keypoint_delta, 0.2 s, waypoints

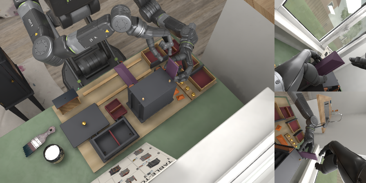R 111 772 520, 42 71 -57, 80 1 60, 14, tips 15 26 124, 15 67 126, 6 43 74, -10 40 66, -22 39 60. L 152 881 505, -80 1 -60, -60 -1 80, 51, tips 15 -13 124, 23 -79 125, 6 -79 125, -10 -41 58, -21 -39 54. Base. Camera 1887, 1 90 43, 100 -1 0

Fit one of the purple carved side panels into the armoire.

R521514500504501504497501499t500500500i500500500m500500500r500500500l500500500 L501501501508501488490500511t501486498i500509499m500507499r500500500l501500500 B500500500
